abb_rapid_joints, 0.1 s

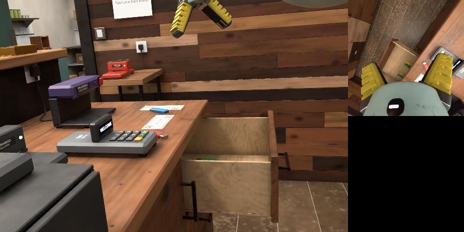R joints -67 29 -29 8 13 -37 137, 13 407 491, -29 -6 -95, 8 99 -8, 87. Torso joints 783. Camera -639 874 513, 84 -48 -26, -51 -86 -8
MoveAbsJ [-67.2,28.7,-29.4,7.9,13.1,-37.2,137.2], vmax, fine, tool0;
g_MoveTo 87.0;
Set_torso [782.8];

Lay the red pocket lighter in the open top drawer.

MoveAbsJ [-63.7,26.9,-24.2,6.9,20.8,-35.3,121.1], vmax, fine, tool0;
